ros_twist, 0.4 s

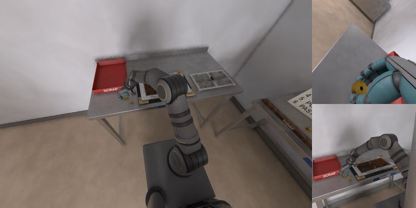R 514 270 45, 0 -1 -100, 24 97 -1, 21, tips 13 21 104, 20 54 105, 6 55 105. Base. Head -12 54. Camera 11 145 630, 57 -12 -81, -20 -98 0

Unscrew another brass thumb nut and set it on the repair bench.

twist: {linear: {x: 0.002, y: 0.028, z: -0.058}, angular: {x: -0.01, y: 0.01, z: -0.13}}
gripper: {position: 0.006}
thumb: {thumb_x: 0.000, thumb_y: 0.000, thumb_z: 0.000}
index: {index_x: 0.000, index_y: 0.000, index_z: 0.000}
middle: {middle_x: 0.000, middle_y: 0.000, middle_z: 0.000}
cmd_vel: {linear: {x: 0.000, y: 0.000}, angular: {z: 0.000}}
head: {pan: 0.00, tilt: 0.00}
